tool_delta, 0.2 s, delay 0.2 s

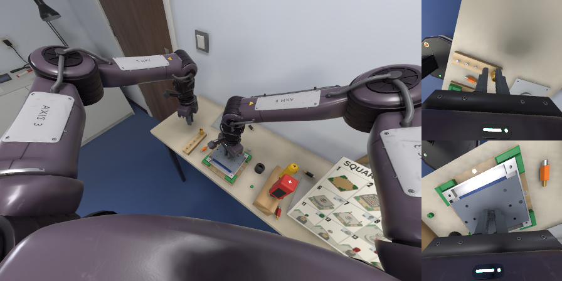R 80 577 329, 0 100 0, -54 0 84, 12. L -102 514 486, 0 100 0, 32 0 95, 14. Base. Camera 635, 0 81 58, 100 0 0

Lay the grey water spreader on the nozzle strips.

R499499502500500499488 L500500500 B500500500
